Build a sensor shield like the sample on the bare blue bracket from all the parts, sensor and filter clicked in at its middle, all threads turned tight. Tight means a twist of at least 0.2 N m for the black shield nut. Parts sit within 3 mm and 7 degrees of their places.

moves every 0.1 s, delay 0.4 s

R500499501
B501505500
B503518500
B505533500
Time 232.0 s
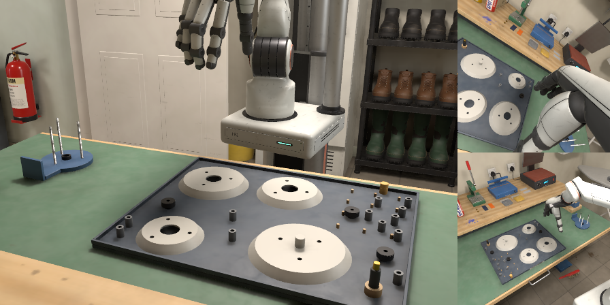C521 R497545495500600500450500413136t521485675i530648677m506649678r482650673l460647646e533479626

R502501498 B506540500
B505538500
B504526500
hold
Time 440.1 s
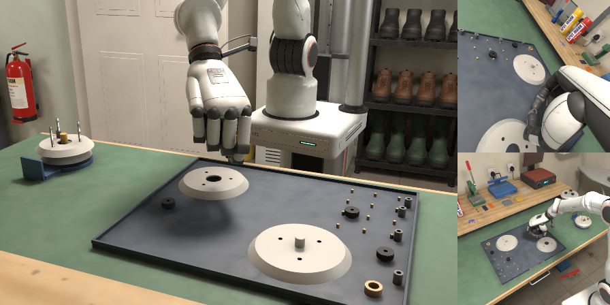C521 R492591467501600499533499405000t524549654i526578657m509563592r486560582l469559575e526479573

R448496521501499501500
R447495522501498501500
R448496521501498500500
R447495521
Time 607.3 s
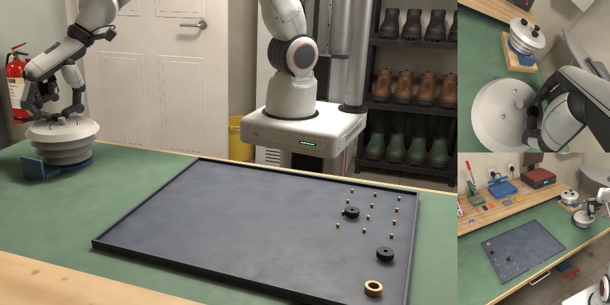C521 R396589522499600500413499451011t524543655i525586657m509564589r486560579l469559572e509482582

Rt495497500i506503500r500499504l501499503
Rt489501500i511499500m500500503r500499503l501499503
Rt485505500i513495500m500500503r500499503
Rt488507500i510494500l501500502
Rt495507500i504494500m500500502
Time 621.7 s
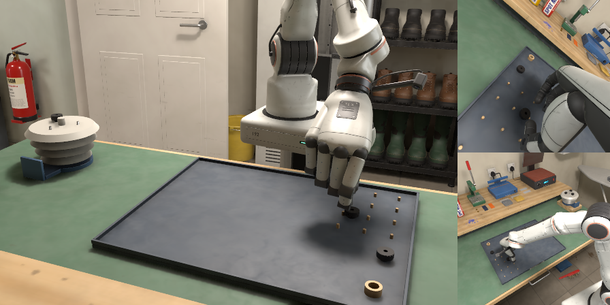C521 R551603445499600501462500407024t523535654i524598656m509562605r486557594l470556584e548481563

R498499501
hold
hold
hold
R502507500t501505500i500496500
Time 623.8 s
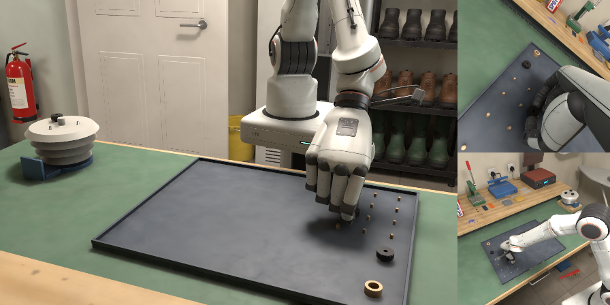C521 R552611445501600501463501407009t525543654i525585656m509562603r486557591l470556583e549483559

Rm500500496r500501496l500501497
hold
R499497501m500500496r499501496l500501497
R497486502
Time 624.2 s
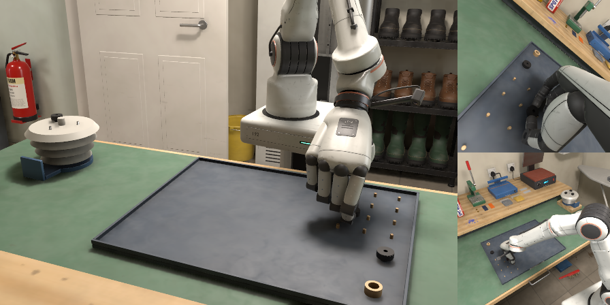C521 R552611445501600501463501407008t524543654i525585656m509561597r486557587l470557578e549483559

R493475504m500501497r499501497l500501497
R478475512
R463483520m500502498r500502498l500501499
R453488524500500500500
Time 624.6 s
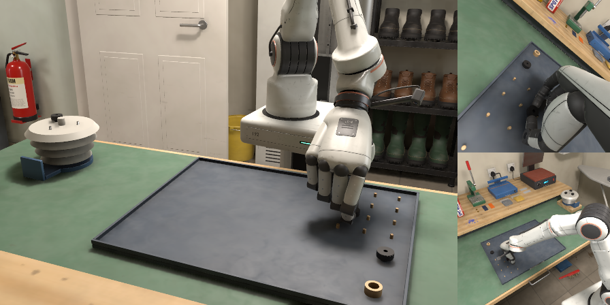C521 R551610445501600501463501407008t524543654i525585656m509562592r486558582l470558575e548482560

R450491525
R450493525
R452493525
R451492525
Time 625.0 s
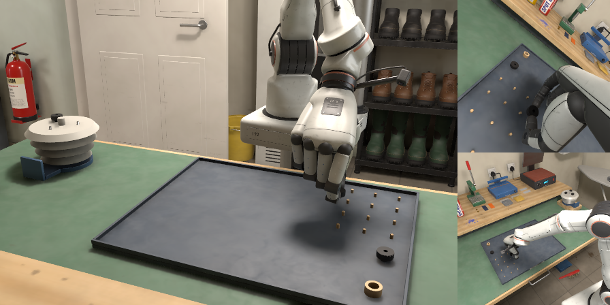C521 R540601451501600500463500407009t524543654i525585656m509563589r486560580l469559572e544478570

R451492525
R450493525
R451493524
R450493525
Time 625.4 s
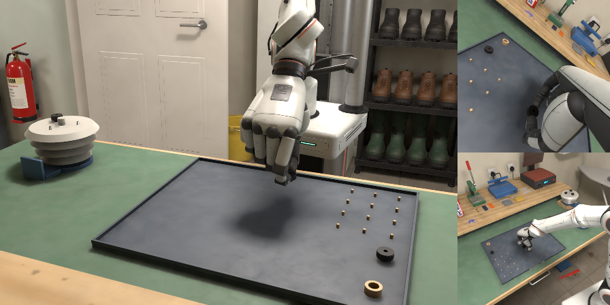C521 R519598461501600500463500407009t524543654i525585656m509564589r486560579l469560572e540476580

R451493525501499501500
R451492525
R451493525
R450493525
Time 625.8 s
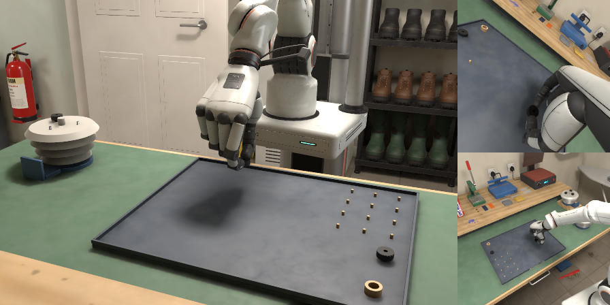C521 R498595471501600500463500407009t524543654i525585656m509564589r486560579l469560572e538475585

R451494525
R452493525
R452493525
R452494525
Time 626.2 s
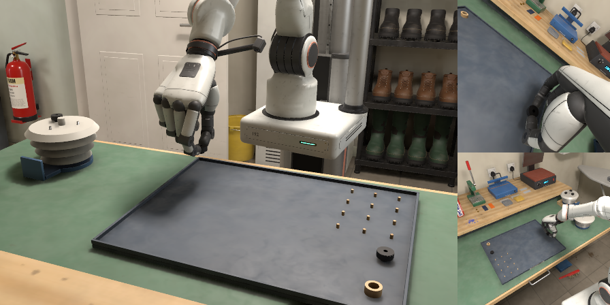C521 R476592482501600500464500407009t524543654i525585656m509564589r486560579l469560572e535475586

R451493525
R451493525
R451493525
R452493524
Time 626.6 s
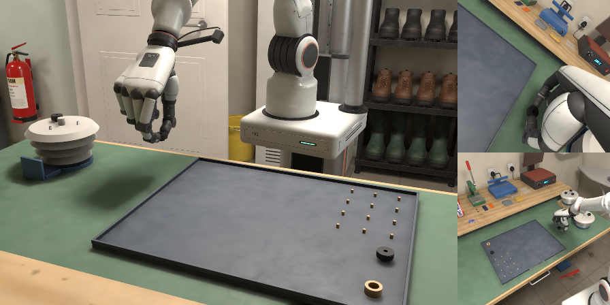C521 R455589493501600500464500407009t524543654i525585656m509564589r486560579l469560572e528476585

R452493524
R454493524
R456493523
R464494518500499501500t501505498i500496499r500501500
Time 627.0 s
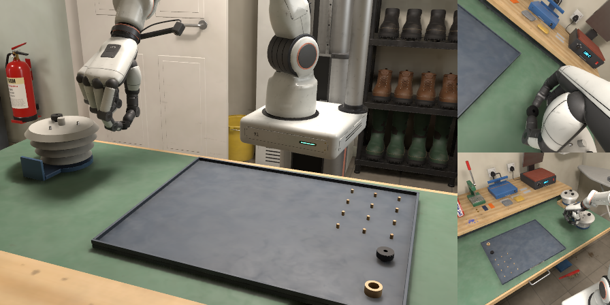C521 R434586503501600500464501407009t524543654i525585656m509564589r486560579l469560572e519478584

R474496513
R487498507
hold
hold
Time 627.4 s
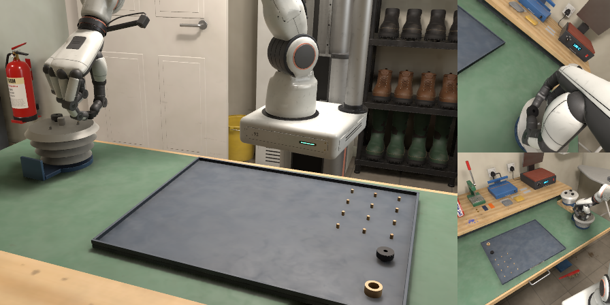C521 R414583513501600500465501406009t524543654i525585656m509564589r486560579l469560572e508483583

hold
hold
hold
R503499500
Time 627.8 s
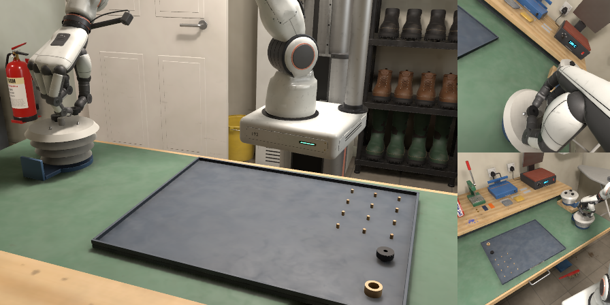C521 R408583515501600500465500406009t524544654i525585657m509564589r486561580l469560572e505484583

hold
hold
hold
R501500500
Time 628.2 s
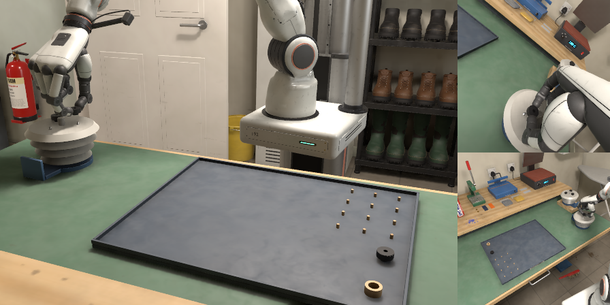C521 R409583515501600500465500406009t524544654i525585657m509564589r486561580l469560572e506483583

R502501500
R502503500
R502503500499501501500
R503503499
R503503499
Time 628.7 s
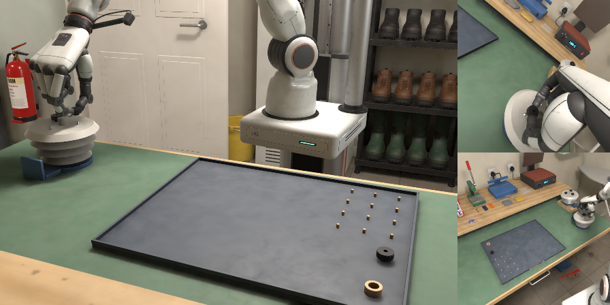C521 R409583515501600500465500406009t524544654i525585657m509564589r486561580l469560572e506483583

R502504500
R502504501
R501503501
R501503500
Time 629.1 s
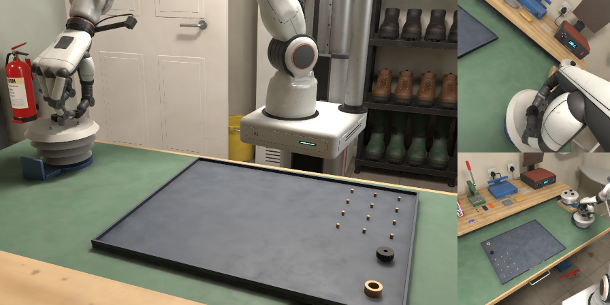C521 R410585514500600499464499407009t524544654i525585657m509564589r486561580l469560572e506483583

R501503500
R501503500
R501498501
hold
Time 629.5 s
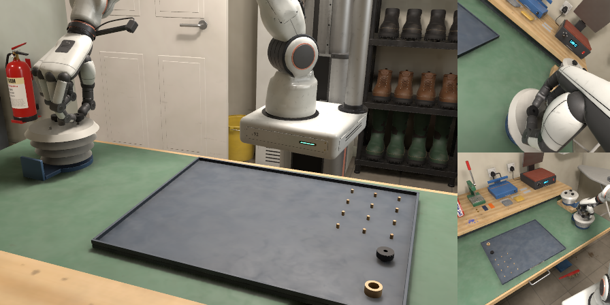C521 R410587515500600499464499407009t524544654i525585657m509564589r486561580l469560572e506483583

hold
hold
hold
hold
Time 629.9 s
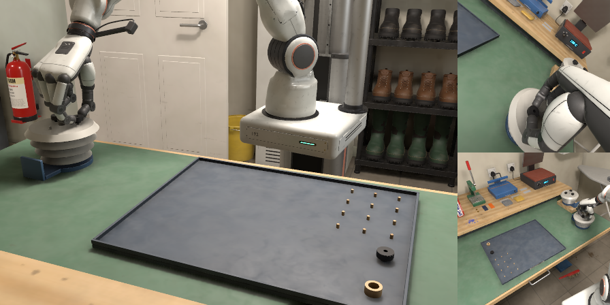C521 R410588514500600499464499407009t524544654i525585657m509564589r486561580l469560572e506484583

Rm500500501r500500501l500500501
Rt500497500i500503500m500500503r500499502l500499502
Rt499495500i500505500m500499504r500499503l501499503
Rt495496500i505504500m500499504r500499503l501499503
Rt489500500i511500500m500500503r500500503
Rt485505500i514495500m500500503r500500503l500500502
Rt486507500i511493500
Rt494508500i505493500m500500502r500499502l501500502
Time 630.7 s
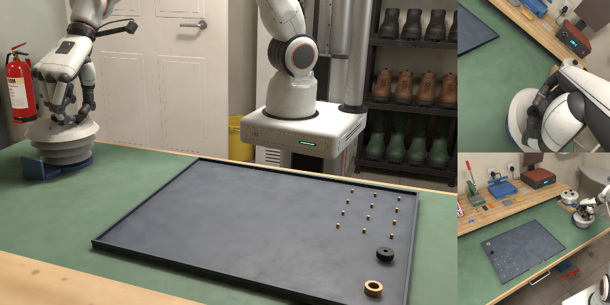C521 R410587515500600499464499407014t523540654i526590657m509563593r486560583l469559575e506483583

Rt501508499i499493499
Rt506508499i496492498m500500501
Rt506505499m500500501r500500501
Rt505503499i496496498l500500501
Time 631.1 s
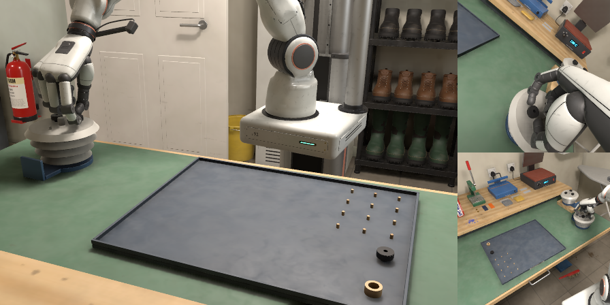C521 R410587515500600499464499407005t506547654i541583657m509563596r486559586l469558577e506484583

Rt505502499i495497498m500500501
Rt506501499i494497498r500500501
Rt508501498i494498497m500500501
Rt510501498i494498497
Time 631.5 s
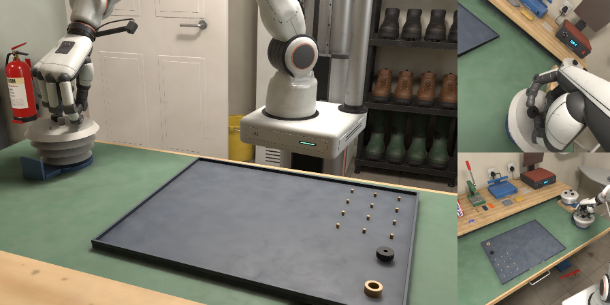C521 R410587514500600499464499407000t510551654i539580657m509563597r486559587l469558579e506483583

Rt510502498i493497497
Rt510503498i494496497
Rt508504498i495495497
Rt505499500i497500500
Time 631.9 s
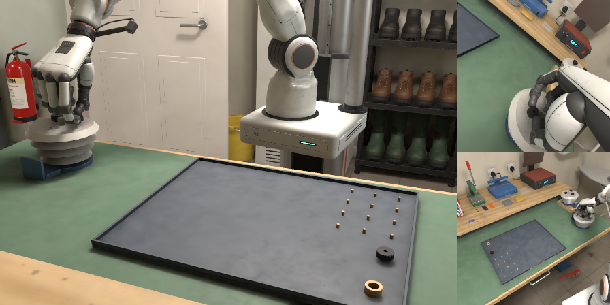C521 R410587514500600500464499407004t515547654i533584658m509563598r486559588l469558579e506484583

R502499500t503497500i499502500
Rt501495500i500504500
Rt499497500i503503499
Rt492499500i508501499
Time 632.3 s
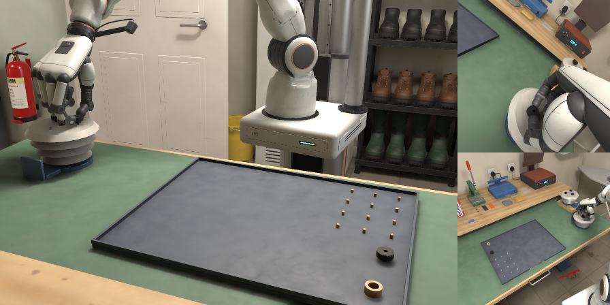C521 R410587515500600499464499407009t523544654i525586657m509563598r486559588l469558579e506484583

Rt486504500i513496500
Rt485507500i514494500
Rt491508500i508493500
Rt498507499i501493499
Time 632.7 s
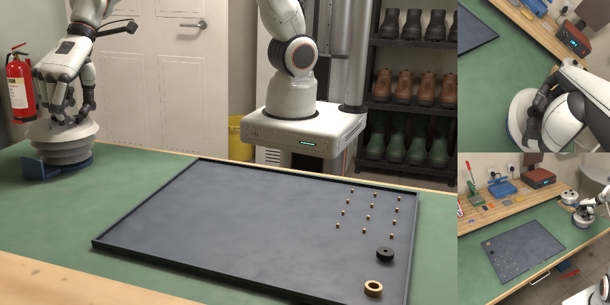C521 R410587514500600499464499407015t521540654i528590657m509563598r486559588l469558579e506484583

Rt504507499i496492499
Rt505507499i495493498
Rt506504499i496495498
Ri496496498
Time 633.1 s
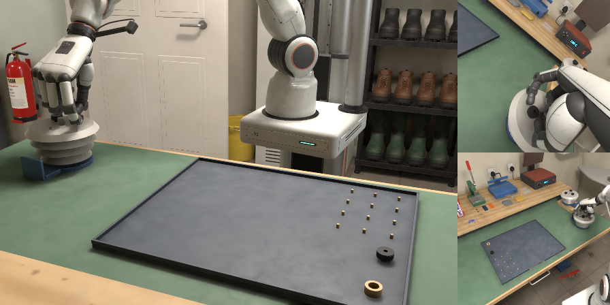C521 R410587514500600499464499407002t507549654i541582657m509563598r486559588l469558579e506484583

Rt507502499i495497498
Rt508502499i494497498
Rt509501498i493498497m500500501
Rt510502498i493497497
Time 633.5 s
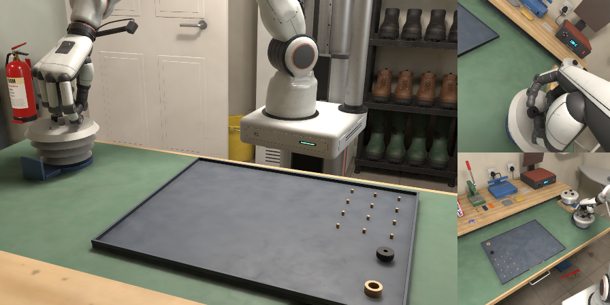C521 R410587514500600499464499407000t510550654i539580658m509563598r486559588l469558579e506483583

Rt511503498i494496497
Rt510504498i495495497
hold
Rt503498500i498501500
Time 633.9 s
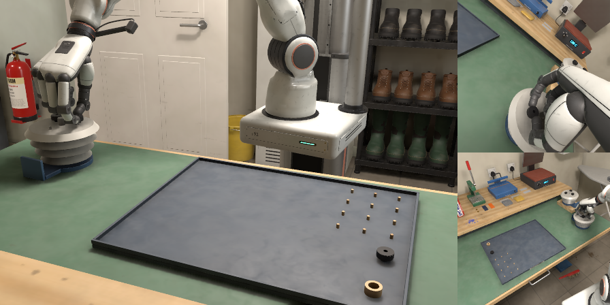C521 R410587514500600499464499407006t516546654i531585658m509563599r486559588l469558579e506484583

Rt501495500i499504500
Rt500495500i501504500
Rt494498500i505502500
Rt488502500i512498500
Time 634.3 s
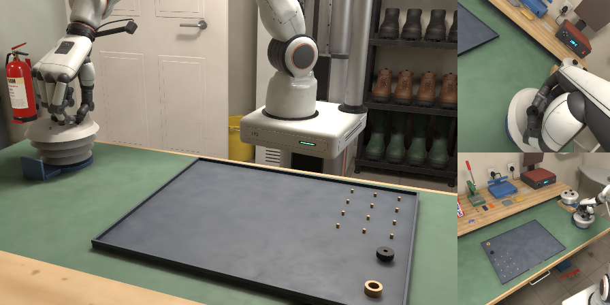C521 R410588515500600499464499407009t524544654i525586658m509563599r486559588l469558579e506484583

Rt484506500i514494500
Rt488508499i510493499
Rt495507500i503493499
Rt502507499i498493498
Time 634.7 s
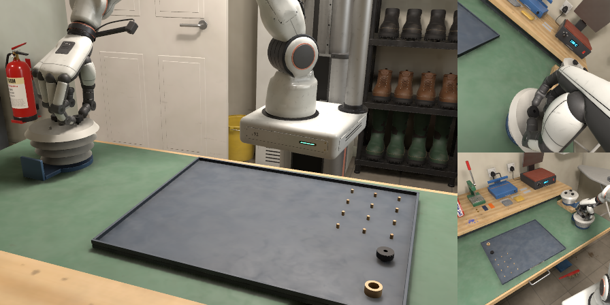C521 R410588514500600499464499407014t518541654i531589658m509563599r486559588l469558579e506484583

Rt506508499i496493498
Rt506505499
Rt505503499i496496498
Rt506502499i495497498
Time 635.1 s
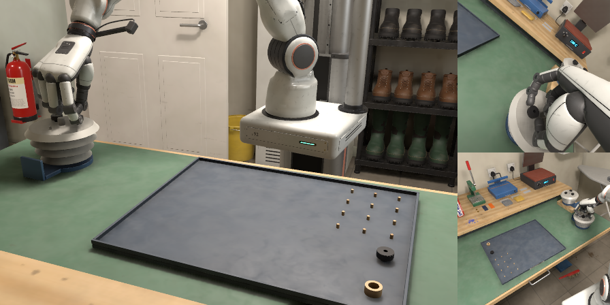C521 R410587514500600499464499407001t507550654i540581657m509563599r486559588l469558579e506484583

Rt507501499i494497498
Rt509501498i494497497
Rt510502498i494497497
Rt510503498i494497497
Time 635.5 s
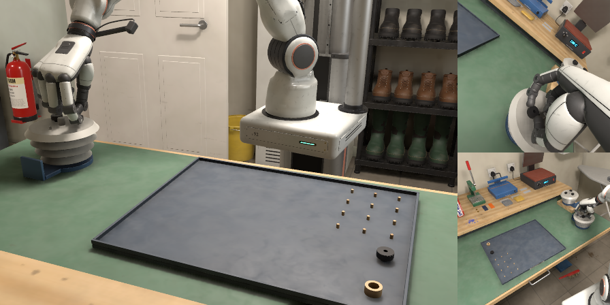C521 R410587514500600499464499407001t511550654i538581657m509563599r486559588l469558579e506484583

Rt509504498i494496498
Rt507504498
Rt504498500i497500500
Rt502496500i499503500
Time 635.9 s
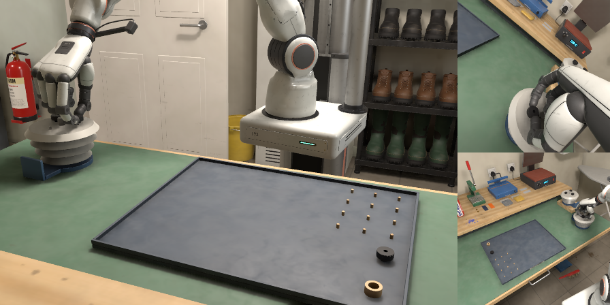C521 R410588514500600500464499407006t519546654i530585657m509563599r486559588l469558579e506484583

Rt501495500i500505500
Rt496497499i503503499
Rt490500500i509500500
Rt485504500i513496500
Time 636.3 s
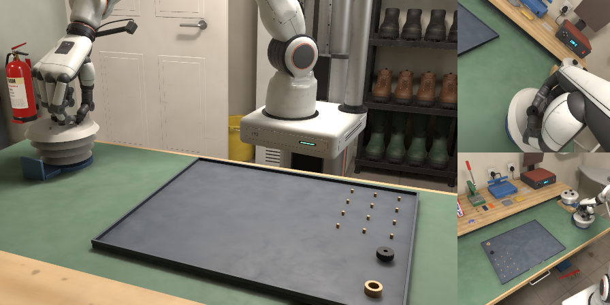C521 R410587515500600499464499407010t524543654i525587658m509563599r486559588l469558579e506484583

Rt486507500i513494500
Rt492507500i506493500
Rt500508500i501493499
Rt505508499i496492498
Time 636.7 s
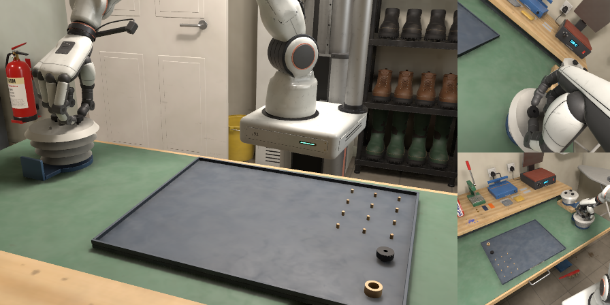C521 R410587514500600499464499407012t515542654i534588658m509563599r486559588l469558579e506484583

Rt506507499i496493498
Rt505503499i496496498
Rt506502499i496497498
Rt507501498i495497497
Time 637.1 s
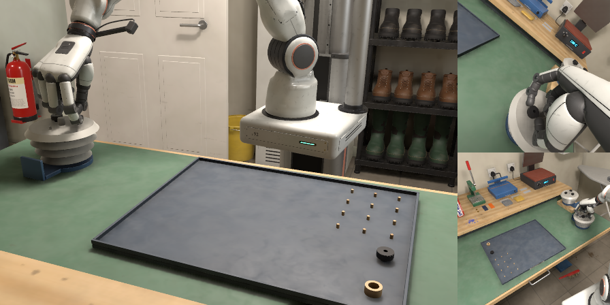C521 R410587514500600499464499407000t509551654i540580657m509563599r486559588l469558579e506484583

Rt508501498i494498497
Rt509501498i493498497
Rt509502498i493497497
Rt510503498i494496498
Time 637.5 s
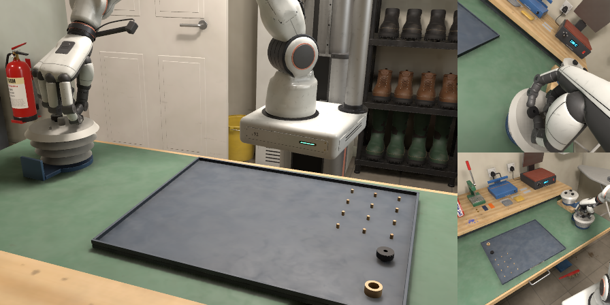C521 R410587514500600499464499407001t512550654i537581658m509563599r486559588l469558579e506484583

Ri495496498
Rt507505498
Rt503498500i498502500
Rt502495500i500505500
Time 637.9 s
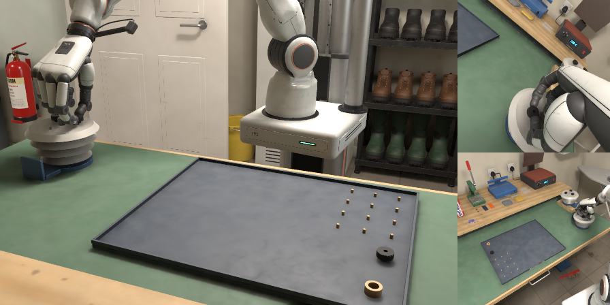C521 R410588514500600499464499407007t519545654i529585657m509563599r486559588l469558579e506484583

Rt499496500i502504500
Rt493498500i507502500
Rt487503500i512497500
Rt485506500i514494500
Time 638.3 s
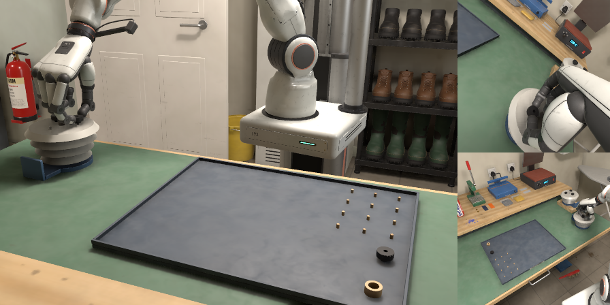C521 R410587515500600499464499407011t524543654i525588658m509563599r486559588l469558579e506484583

Rt489507500i509493500
Rt496507500i502493499
Rt503508499i497493498
Rt506508498i496492497
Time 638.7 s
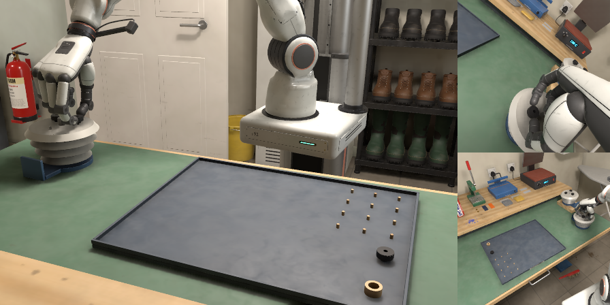C521 R410587514500600499464499407010t512543654i538587658m509563599r486559588l469558579e506484583

Rt506504499i496495498
Ri496496498
Rt506502499i495497498
Rt507501499i494498498
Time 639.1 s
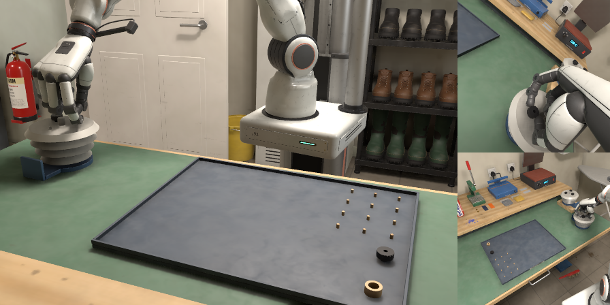C521 R410587514500600499464499407000t509551654i539580657m509563599r486559588l469558579e506484583

Rt509501498i494498497
R501500501t510501498i493498497
Rt511503498i494497497
Ri494496498
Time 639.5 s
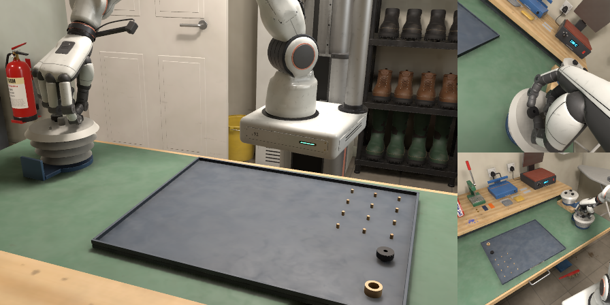C521 R410587514500600499464499407001t512549654i536582658m509563599r486559588l469558579e506484583

Rt508505498
Rt504499500i498501500
Rt502496500i499504500
Rt501495500i500504500
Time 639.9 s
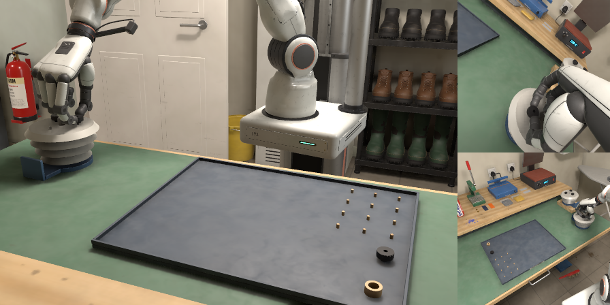C521 R410588515500600499464499407008t520545654i528586657m509563599r486559588l469558579e506484583

Rt496497500i504502500
Rt490501500i511499500
Rt485505500i514495500
Rt487507500i512493500
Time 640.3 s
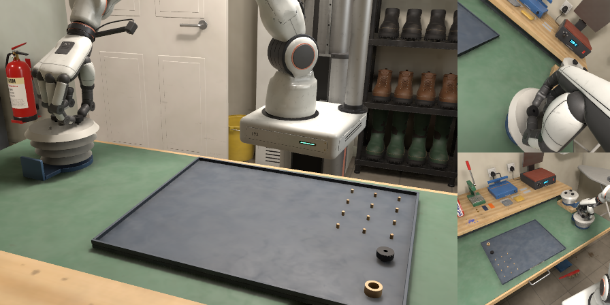C521 R410588515500600499464499407013t524541654i525589658m509563599r486559588l469558579e506484583

Rt493507499i505493499
Rt501508499i499493498
Rt505508499i495492498
Rt506506499
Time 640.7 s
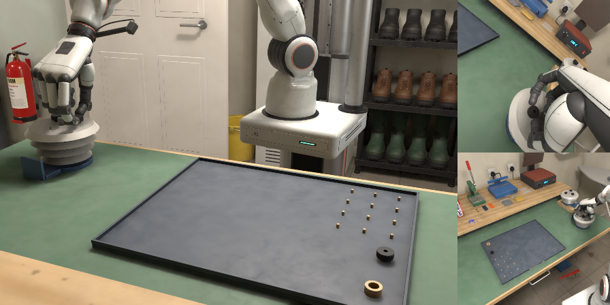C521 R410588515500600499465499407008t509545654i540585658m509563599r486559588l469558579e506484583

Rt505504499i496495498
Rt506503499i496496498
Rt507502499i494497497
Rt509501498i494497497
